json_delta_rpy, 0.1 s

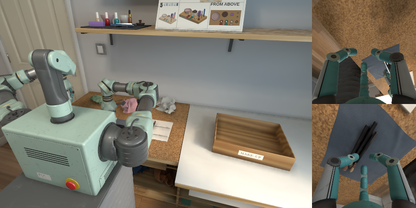R 466 111 54, 0 0 -100, -100 -1 0, 30, tips 0 -23 147, 20 12 147, -20 11 146. L 429 370 171, 1 0 -100, 100 -1 1, 40, tips 0 28 147, 24 -14 146, -24 -14 146. Base. Camera -337 -390 666, 85 22 -47, 26 -97 1

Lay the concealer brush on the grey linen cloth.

{"right": {"position": {"x": 0.9, "y": -4.8, "z": 2.1}, "rotation": {"roll": 0.0, "pitch": 0.0, "yaw": -3.7}}}
